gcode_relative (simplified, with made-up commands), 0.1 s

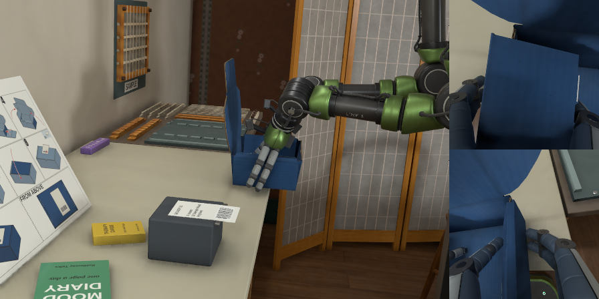R 476 -129 837, 60 14 -79, 2 -99 -16, 37, tips 0 -42 146, 12 11 147, -12 12 147. L 464 87 821, 36 7 -93, 5 -100 -5, 121, tips 0 70 145, 12 -69 147, -12 -68 147. Base. Camera 377 1386 1209, 13 -96 -24, -99 -14 6

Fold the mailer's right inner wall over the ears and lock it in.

T1 G91 G1 X0.0 Y0.0 Z0.0 A0.0 B0.0 C0.0 S31.8
T1 M100 (index) 0.0 -1.8 0.1
T1 M100 (middle) 0.0 -1.5 0.1
T2 G91 G1 X0.0 Y0.0 Z0.0 A0.0 B0.0 C0.0 S106.5
